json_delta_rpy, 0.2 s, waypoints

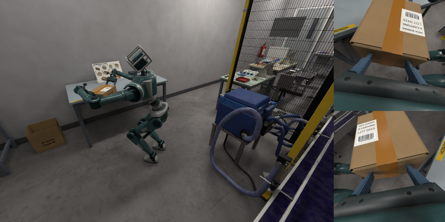R 529 -147 894, 1 75 -66, 100 -1 0, 90. L 530 151 893, 0 -75 -66, -100 1 0, 90. Base. Camera -474 1279 1503, 18 -84 -51, -98 -20 0

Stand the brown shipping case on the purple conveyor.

{"right": {"position": {"x": -2.1, "y": 9.7, "z": 3.7}, "rotation": {"roll": 1.5, "pitch": -0.3, "yaw": 0.5}}, "left": {"position": {"x": -0.7, "y": -10.0, "z": 4.4}, "rotation": {"roll": -1.4, "pitch": -0.3, "yaw": 0.3}, "grip": 0.81}}
